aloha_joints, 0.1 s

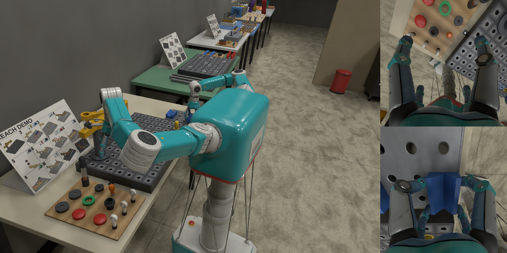R joints 50 80 -58 116 -97 79 82, 393 -373 6, 0 1 -100, -82 57 1, 70, tips 0 -42 123, 42 0 123, 0 42 123, -42 0 123. L joints 104 107 -83 122 -66 95 37, 332 418 241, 1 0 -100, 100 0 1, 126, tips 0 73 123, 73 0 123, 0 -73 123, -73 0 123. Torso joints 381. Base. Camera -312 1070 868, 39 -77 -50, -87 -48 7
[1.822, 1.865, -1.444, 2.123, -1.148, 1.664, 0.641, 1.00, 0.000, 0.073, 0.123, 0.073, 0.000, 0.123, 0.000, -0.073, 0.123, -0.073, 0.000, 0.123, 0.876, 1.403, -1.005, 2.031, -1.693, 1.372, 1.429, 0.56, 0.000, -0.042, 0.123, 0.042, 0.000, 0.123, 0.000, 0.042, 0.123, -0.042, 0.000, 0.123, 0.381, 0.000, 0.000, 0.000]

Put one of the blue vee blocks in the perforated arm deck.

[1.822, 1.866, -1.444, 2.124, -1.148, 1.664, 0.641, 1.00, 0.000, 0.073, 0.123, 0.073, 0.000, 0.123, 0.000, -0.073, 0.123, -0.073, 0.000, 0.123, 0.896, 1.424, -0.986, 2.043, -1.660, 1.396, 1.426, 0.44, 0.000, -0.019, 0.117, 0.009, 0.000, 0.112, 0.000, 0.008, 0.112, -0.009, 0.000, 0.112, 0.381, 0.000, 0.000, 0.000]
